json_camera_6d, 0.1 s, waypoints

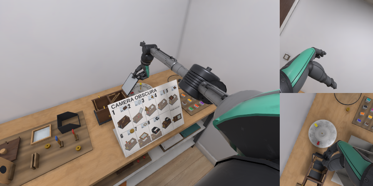R -34 -104 778, -74 54 40, 61 30 73, 1, tips 15 37 124, 23 52 126, 6 53 125, -11 43 56, -22 42 51. L -586 -23 1, 27 -52 81, 84 53 6, 96, tips 15 12 123, 21 -106 124, 4 -106 125, -13 -107 122, -28 -104 102. Base. Head -30 41. Camera 666, 0 -75 -66
{"right": {"position": [-0.034, -0.104, 0.778], "rotation": [-0.272, -0.789, 0.551, 0.610, 0.302, 0.733], "gripper": 0.001, "thumb": [0.015, 0.037, 0.124], "index": [0.023, 0.052, 0.126], "middle": [0.006, 0.053, 0.125], "ring": [-0.011, 0.043, 0.056], "little": [-0.022, 0.042, 0.051]}, "left": {"position": [-0.586, -0.023, 0.001], "rotation": [0.463, -0.670, -0.580, 0.844, 0.534, 0.056], "gripper": 0.096, "thumb": [0.015, 0.012, 0.123], "index": [0.021, -0.106, 0.124], "middle": [0.004, -0.106, 0.125], "ring": [-0.013, -0.107, 0.122], "little": [-0.028, -0.104, 0.102]}, "base": [0.000, 0.000, 0.000], "head": [-0.520, 0.717]}

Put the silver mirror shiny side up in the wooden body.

{"right": {"position": [-0.034, -0.101, 0.778], "rotation": [-0.268, -0.782, 0.562, 0.597, 0.323, 0.734], "gripper": 0.000, "thumb": [0.016, 0.047, 0.121], "index": [0.022, 0.047, 0.123], "middle": [0.006, 0.050, 0.123], "ring": [-0.010, 0.042, 0.056], "little": [-0.022, 0.042, 0.051]}, "left": {"position": [-0.586, -0.023, 0.000], "rotation": [0.464, -0.672, -0.578, 0.844, 0.533, 0.057], "gripper": 0.096, "thumb": [0.015, 0.012, 0.123], "index": [0.021, -0.106, 0.124], "middle": [0.004, -0.106, 0.125], "ring": [-0.013, -0.107, 0.122], "little": [-0.028, -0.104, 0.102]}, "base": [0.000, -0.001, 0.000], "head": [-0.517, 0.715]}
